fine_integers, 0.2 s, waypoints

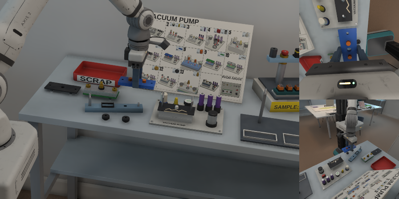R 454 -380 136, 0 -2 -100, -100 9 -1, 48. Base. Camera -1064 -479 863, 89 3 -46, 7 -99 7
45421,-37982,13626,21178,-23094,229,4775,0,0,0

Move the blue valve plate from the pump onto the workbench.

45512,-32234,13604,21198,-23116,166,3784,-1,1,-1
